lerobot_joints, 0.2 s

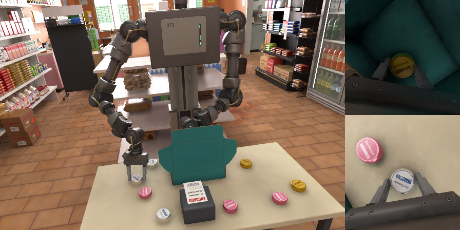R joints 8 36 -45 92 -25 -58 85, 416 -295 18, 33 -6 -94, -19 -98 0, 63. L joints 12 -1 -53 78 -24 -87 118, 354 -8 28, 10 9 -99, 66 -75 0, 58. Torso joints 928. Base. Camera 1276 -119 736, -91 2 -42, 6 99 -8
{"right_j1.pos": 7.8, "right_j2.pos": 35.7, "right_j3.pos": -44.7, "right_j4.pos": 92.4, "right_j5.pos": -25.4, "right_j6.pos": -58.4, "right_j7.pos": 85.1, "right_grip.pos": 57, "left_j1.pos": 12.5, "left_j2.pos": -1.4, "left_j3.pos": -53.4, "left_j4.pos": 77.8, "left_j5.pos": -23.9, "left_j6.pos": -86.8, "left_j7.pos": 117.7, "left_grip.pos": 52, "t1.pos": 928.2, "forward.pos": 0.0, "left.pos": 0.0, "turn_left.pos": 0.0}

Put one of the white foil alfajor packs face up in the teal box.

{"right_j1.pos": 7.8, "right_j2.pos": 35.7, "right_j3.pos": -44.7, "right_j4.pos": 92.4, "right_j5.pos": -25.4, "right_j6.pos": -58.4, "right_j7.pos": 85.0, "right_grip.pos": 55, "left_j1.pos": 12.7, "left_j2.pos": -1.1, "left_j3.pos": -54.2, "left_j4.pos": 76.8, "left_j5.pos": -23.4, "left_j6.pos": -85.5, "left_j7.pos": 117.9, "left_grip.pos": 50, "t1.pos": 928.3, "forward.pos": 0.0, "left.pos": 0.0, "turn_left.pos": 0.0}
